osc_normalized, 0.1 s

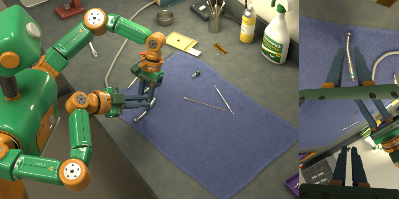R 402 137 156, 68 60 -43, -35 77 53, 9. L 369 228 40, -14 -33 -93, -93 36 2, 22. Camera 689 -887 1215, -18 69 -70, 97 22 -4

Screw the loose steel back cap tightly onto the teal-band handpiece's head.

[0.000, 0.003, 0.000, 0.000, 0.000, 0.000, 0.83, -0.001, 0.000, -0.008, 0.004, -0.001, 0.000, 0.46]
